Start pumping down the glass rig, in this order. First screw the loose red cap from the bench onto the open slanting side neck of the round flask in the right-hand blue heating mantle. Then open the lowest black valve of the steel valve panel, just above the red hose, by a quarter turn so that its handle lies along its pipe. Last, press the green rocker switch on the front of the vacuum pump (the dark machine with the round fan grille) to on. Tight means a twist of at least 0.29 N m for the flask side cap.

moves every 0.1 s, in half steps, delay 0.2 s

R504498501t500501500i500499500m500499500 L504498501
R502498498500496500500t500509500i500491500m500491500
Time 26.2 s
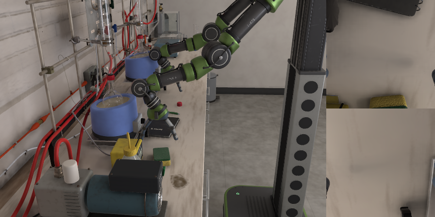C523 R504659715500600500401500514126t500425646i512574647m488574647e568573706 L490659560500600500599500486126t500575645i512426647m488426647e554574576

R501496494498490500500t500512500i500488500m500488500
R498494486496476497500t500511500i500489500m500489500
R495492477497462496500t500510499i500490499m500490499
R494490471495450495500t500511500i500489500m500489500
R492486467493442495500t500511500i500489500m500489500
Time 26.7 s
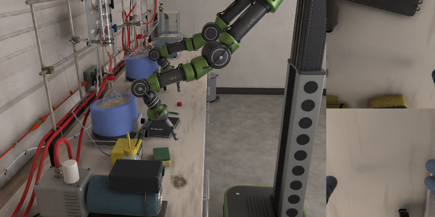C523 R504659713501600499400501506106t500438646i512561647m488561647e565571704 L490659560500600500599500486126t500575645i512426647m488426647e554574576

R494482465489438494500t500512500i500488500m500489500
R494480465487438494500t500506500i500496500m500496500
R496480465484438496500t500507500i500495500m500495500
R496480465482440496500t500503500i500496500 L504496503
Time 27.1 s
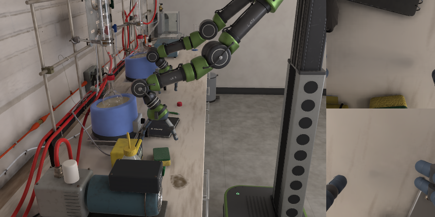C523 R502657707505600495404504471078t500451646i512547647m488547647e562567700 L490660560500600500599500486126t500575645i512426647m488426647e554574576

R501482464482440498500t500504500i500495500m500496500
R507486463484440498500t500509499i500493499m500493499
R513490459488440500500t500519497i500487498m500486498
R520492456494440501500t500499500i500501500m500499500
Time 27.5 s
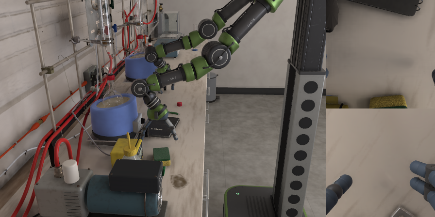C523 R501654701511599487421501438070t500456646i512543647m488544647e563568696 L490659560500600500599500486126t500575645i512426647m488426647e554574576

R525492451497440504500i500504501
R531492450499440506500i500506501m500506501
R533490448501440510500m500503500
R537488448502440512500
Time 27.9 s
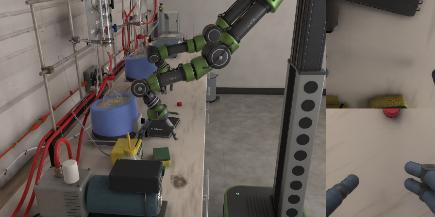C523 R504653693515598488449498414064t500459645i512541647m488540647e572577690 L490659560500600500599500486126t500575645i512426647m488426647e554574576

R537486446504442515500
R539486447506442515500
R539488447506444517500
R537488450504444517500
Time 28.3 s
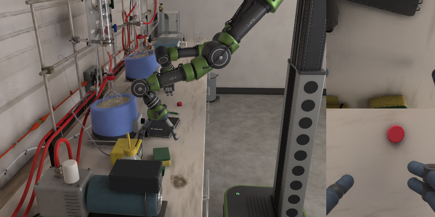C523 R509651683511599495483497402067t500457646i512541647m488542647e587587686 L490659560500600500599500486126t500575645i512426647m488426647e554574576

R531490460502454514500
R524490473503466510500
R514494484501480506500
hold
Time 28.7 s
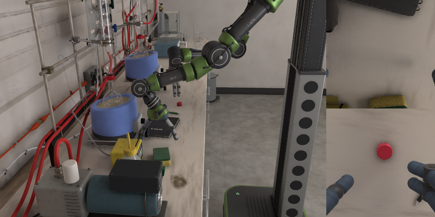C523 R515649675502600500514499401067t500457646i512542647m488542647e600593685 L490659560500600500599500486126t500575645i512426647m488426647e554574576

hold
hold
hold
hold
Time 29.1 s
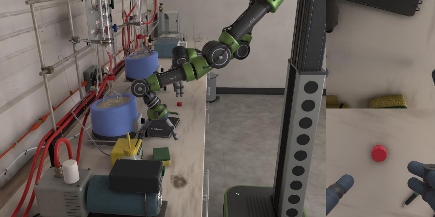C523 R516649673500600500521500402067t500457646i512542647m488542647e601594685 L490659560500600500599500486126t500575645i512426647m488426647e553574576

hold
R504498503
R506498503
hold
hold
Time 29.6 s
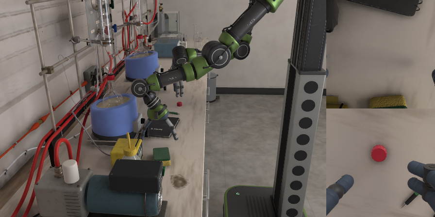C523 R516649674500600500520500402067t500457646i512542647m488542647e601594685 L490659560500600500599500486126t500575645i512426647m488426647e554574576

hold
R505510505t500505500i500495500m500495500
R509522505
R515542508500498502500t500505500i500495500m500495500
R517554510t500505500i500495500m500495500
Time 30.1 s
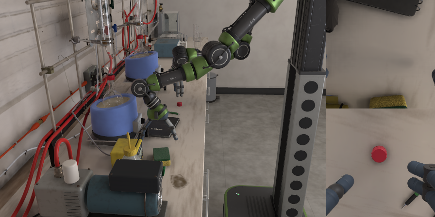C523 R517649674500600500520500402063t500459646i512540647m488540647e602594685 L490659560500600500599500486126t500575645i512426647m488426647e554574576

R515556510t500505500i500495500m500495500
R511550508t500505500i500495500m500495500
R506542503t500505500i500495500m500495500
R504538501t500505500i500495500m500495500
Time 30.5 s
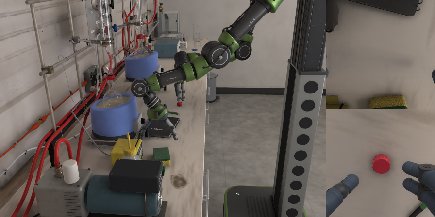C523 R519658675500600500521500402051t500465646i512534647m488534647e604595686 L490659560500600500599500486126t500575645i512426647m488426647e554574576

R502530500t500505500i500495500m500495500
R502522502t500505500i500494500m500495500
R502510502500504500500t500505500i500495500m500495500
R504504503t500505500i500495500m500495500
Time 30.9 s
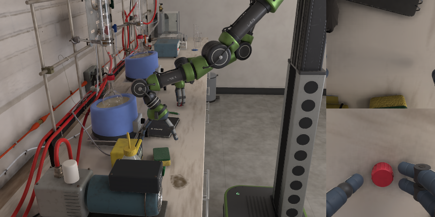C523 R519665675500600500521500402040t500471646i512528647m488528647e604595686 L490659560500600500599500486126t500575645i512426647m488426647e554574576

Rt500505500i500494500m500495500
Rt500505500i500494500m500495500
R502498500500498500500t500505500i500494500m500495500
Rt500505500i500494500m500495500
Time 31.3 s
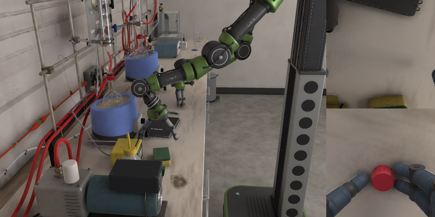C523 R519666675500600500519500402028t500477646i512522647m488523647e603595686 L490659560500600500599500486126t500575645i512426647m488426647e554574576

R502498500500496502500t500501500i500494500m500495500
Rt500506498i500496499m500496499
Rt500516493i500489495m500489496
Rt500525488i500483492m500483493
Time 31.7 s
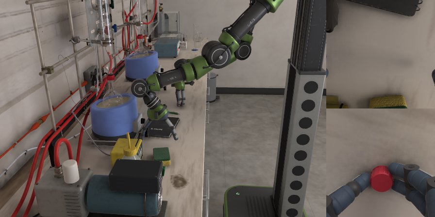C523 R519666675500600500521500402022t500479646i512517647m488519647e604595686 L490659560500600500599500486126t500575645i512426647m488426647e554574576

Rt500526487i500481491m500480491
R502498502i500480491m500479491
R502488502t500524489
R501472504
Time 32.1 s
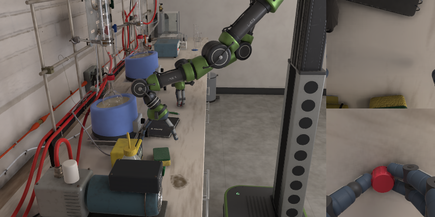C523 R519666675499600500521500402018t500483644i512516646m488519647e604595686 L490659560500600500599500486126t500575645i512426647m488426647e554574576

R499444508
R492422515504500499500
R482404530512500500500
R470398544518498500500
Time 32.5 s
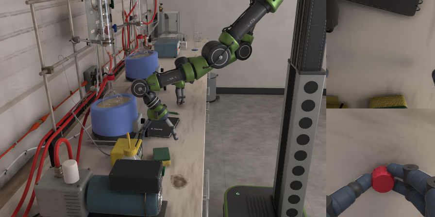C523 R519660676499600500521500402017t500483644i512516646m488519647e605595686 L490659560500600500599500486126t500575645i512426647m488426647e554574576

R460396557524498501500
R455396565526498501500
R455396569528498502500
R457396569528498500500
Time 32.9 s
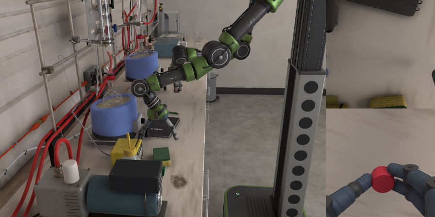C523 R513643684499599511522511403017t500483644i512516646m488519647e599593686 L490659560500600500599500486126t500575645i512426647m488426647e553574576

R459394567528498502500
R461396568528500502500
R461396566528500502500
R461396566528500502500
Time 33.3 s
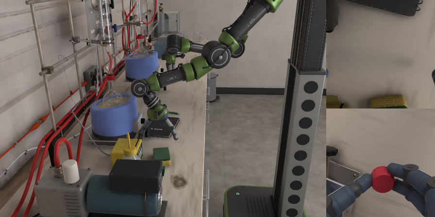C523 R505624696498596527523527407017t500483644i512516646m488519647e592590686 L490659560500600500599500486126t500575645i512426647m488426647e554574576

R463396566526498499500
R465396566526498501500t500523490m500478490
R465394566526498501500
R467394566528500502500
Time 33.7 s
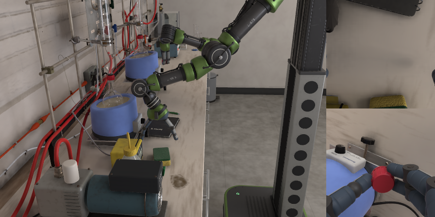C523 R498606707498591542524542412017t500483644i512516646m488519647e584586686 L490659560500600500599500486126t500575645i512426647m488426647e554574576

R470396563526500499500
R472402559524500499500
R478422548520498501500
R486446532514498502500
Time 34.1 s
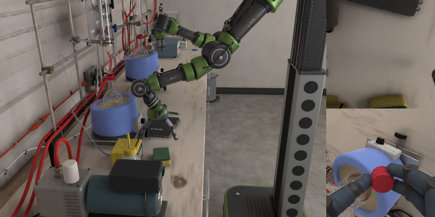C523 R491588719497583556524555420017t500482644i512516646m488518646e577581687 L490659560500600500599500486126t500575645i512426647m488426647e554574576

R496472518508500501500
R501486508
hold
hold
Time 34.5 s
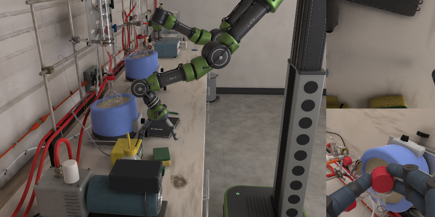C523 R489579724497578562524561425017t500482644i512516646m488518646e574579688 L490659560500600500599500486126t500575645i512426647m488426647e554574576

hold
R496500499500496498500
R486500498501492494500
R471498494500484486500
R457498490499476480500
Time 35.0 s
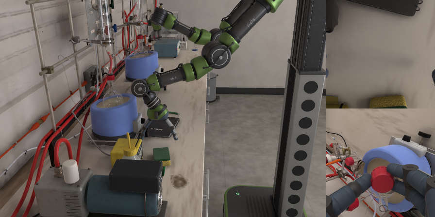C523 R488579724497578563525561425017t500482644i512516646m488518646e574578687 L490659560500600500599500486126t500575645i512426647m488426647e554574576

R446498485497470475500
R440498484497468473500
R438498484498466471500
R438498484500466472500
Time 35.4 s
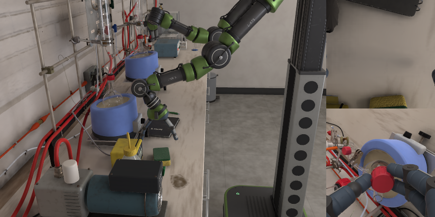C523 R480579722498579562543557429017t500482644i512516646m488518646e569574687 L490659560500600500599500486126t500575645i512426647m488426647e554574576

R440498484499466474500
R445498487499470476500
R457498490498476482500
R472498494498484488500
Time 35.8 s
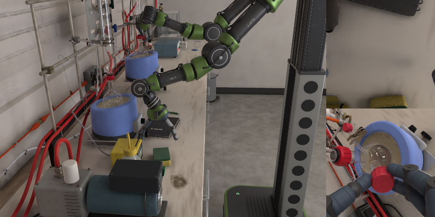C523 R468579719500579561565547440017t500482644i512516646m488518646e562567686 L490659560500600500599500486126t500575645i512426647m488426647e554574576

R486498496499490494500
hold
hold
hold
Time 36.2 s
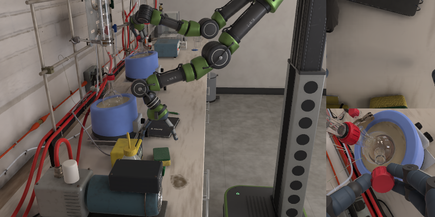C523 R463579717500579561574541446017t500482644i512516646m488518646e560564686 L490660560500600500599500486126t500575645i512426647m488426647e554574576

R505506509499494496500
R506512517499486490500
R507522527498478482500
R508528533499470476500
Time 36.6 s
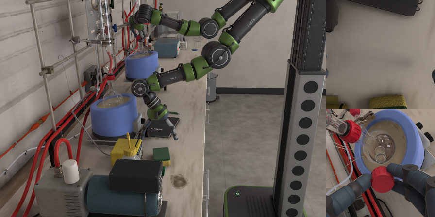C523 R463579717500579561576540448017t500482644i512516646m488518646e560565686 L490660560500600500599500486126t500575645i512426647m488426647e554574576

R507532535499470476500
R506534535501470478500
R502530529500478484500
R503528527500484488500
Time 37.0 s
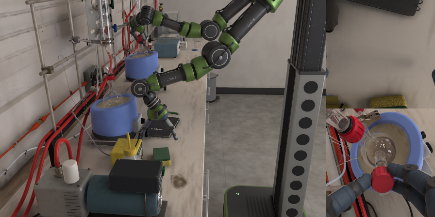C523 R464584723501579561588528461017t500482644i512516646m488518646e563568690 L490659560500600500599500486126t500575645i512426647m488426647e554574576

R503524521501490492500
R504520519501494494500
R502516514501496496500
R502510512500500502500
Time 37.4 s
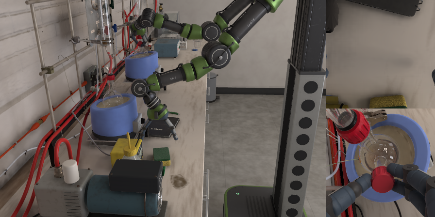C523 R464589727501579561593522470017t500482644i512516646m488518646e564570692 L490659560500600500599500486126t500575645i512426647m488426647e554574576

R503506508498520518500
R505502505497542536500t500522491m500477490
R505502505498560548500
R503502504497566552500
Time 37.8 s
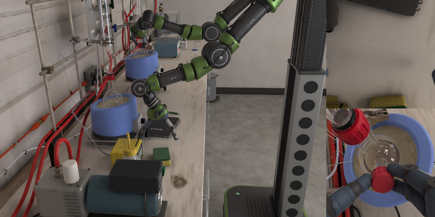C523 R464591728501579561590525466017t500482644i512516646m488518646e564570693 L490659560500600500599500486126t500575645i512426647m488426647e554574576

R503502504497568554500
R503502504497568554500
R503502504499566554500
R503502504499566554500
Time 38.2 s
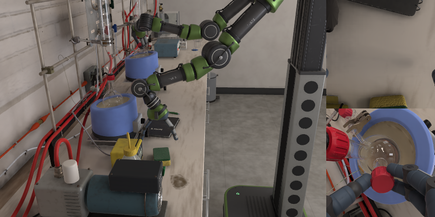C523 R464591728499581559560548436018t500482645i512516646m488518646e560565690 L490659560500600500599500486126t500575645i512426647m488426647e554574576

R503500504499568554500
R503500504497568554500
R503500504497568554500
R503500504497564552500
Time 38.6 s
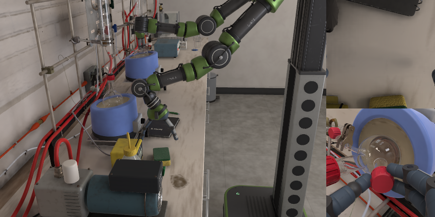C523 R464591728497581559513559420018t500482645i512516646m488518646e554556689 L490659560500600500599500486126t500575645i512426647m488426647e554574576

R503500504497546536500
R503500504499524520500
hold
hold
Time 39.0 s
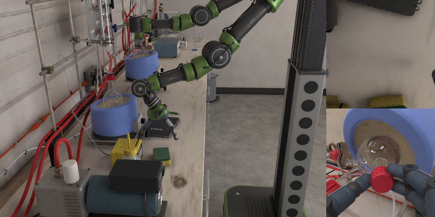C523 R464591728495580559471556422018t500482645i512516646m488518646e548544689 L491659560500600500599500486126t500575645i512426647m488426647e554574576

hold
R503498504498500500500t500512496i500490497m500489496
R503498504498498498500t500499500i500499500m500499500
Rt500499500i500501500m500501500
R503498504501492494500t500498500i500502500m500503500
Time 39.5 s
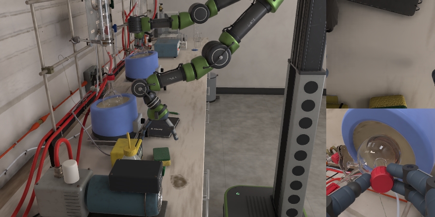C523 R465591728495580559469555423018t500481645i512516646m488518646e548544689 L490659560500600500599500486126t500575645i512426647m488426647e554574576

R501498504499466476500t500497500i500504500m500504500
R501496504496438453500t500497500i500504500m500504500
R503496504495416433500t500497500
R503494504494408425500i500503500m500501500
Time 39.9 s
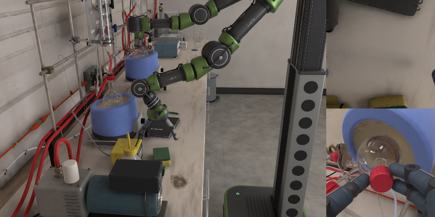C523 R464592728496581558483557419026t500477645i512520647m488521646e551552689 L490660560500600500599500486126t500575645i512426647m488426647e554574576

R502494502494404419500i500503500m500501500
R500494502495404417500
R498496500497404415500
R498498500499406417500t500499500i500501500m500501500
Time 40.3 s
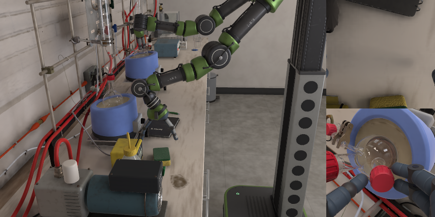C523 R464591728503584554551545427031t500475645i512523646m488523646e558562691 L490659560500600500599500486126t500575645i512426647m488426647e554575576

R500498500500430437500
R502498502500460466500
hold
hold
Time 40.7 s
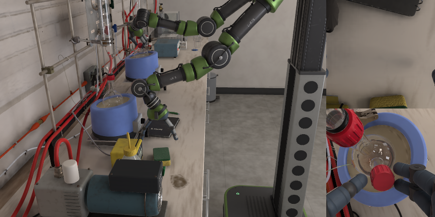C523 R463591728513581558593511464032t500474645i512524646m488524646e558563693 L490659560500600500599500486126t500575645i512426647m488426647e554574576

hold
hold
hold
R504500501498502502500t500504500i500495500m500496500
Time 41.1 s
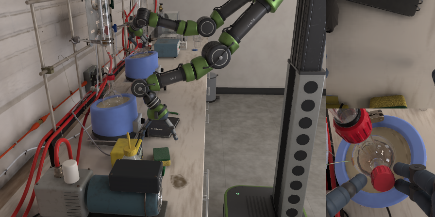C523 R463591728513580558594508467033t500474645i512524646m488524646e558563693 L490659560500600500599500486126t500575645i512426647m488426647e554574576

hold
R504500501500504502500t500504500i500495500m500496500
R504500501500504502500t500504500i500495500m500496500
R504498501500504502500t500504500i500495500m500495500
R504498503499508506500t500499500i500501500
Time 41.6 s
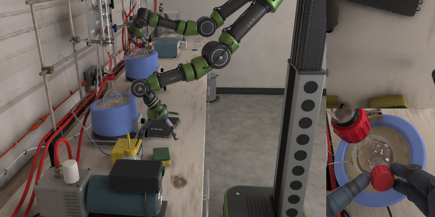C523 R463591728513581557593509465024t500479645i512519647m488520646e558563693 L490659560500600500599500486126t500575645i512426647m488426647e554574576

R504498503499526522500t500505499i500496499m500497499
R503498504499550540500t500515494i500488495m500490496
R505498505499566554500t500519492i500485494m500487495
R506496503498574560500t500519492i500485494m500486495
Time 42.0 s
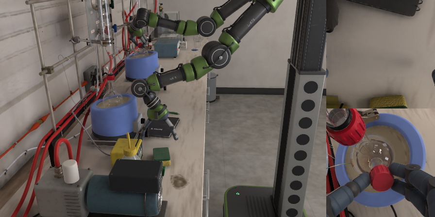C523 R463591728512583555586519453021t500480645i512518647m488518646e558562693 L490659560500600500599500486126t500575645i512426647m488426647e554574576

R506496503498574560500t500520491i500483494m500484494
R506496501498574560500t500522490i500482493m500482493
R506498501498574560500t500523489i500481492m500481492
R506498501498574562500
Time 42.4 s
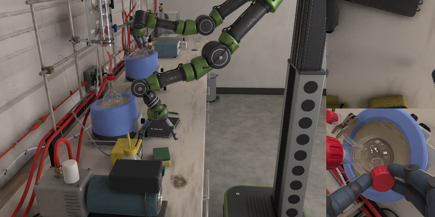C523 R464591728505587550546542422019t500482644i512517646m488518646e556559692 L490659560500600500599500486126t500575645i512426647m488426647e554574576

R506498501496574562500
R506498501496574560500
R506498501496576560500
R506498499496576560500
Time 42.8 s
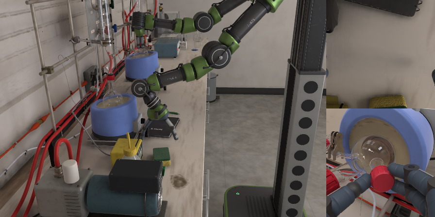C523 R464591728494587548492548413018t500482644i512517646m488518646e553555691 L490659560500600500599500486126t500575645i512426647m488426647e554574576

R506498499496576560500
R506498499497570556500
R506498501497550540500
hold
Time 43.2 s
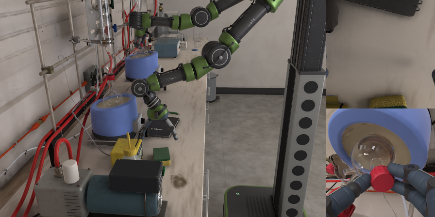C523 R465591728486584552440534428018t500482644i512517646m488518646e549548692 L490659560500600500599500486126t500575645i512426647m488426647e554574576

R504496501
hold
hold
Rt500512496i500490497m500490497
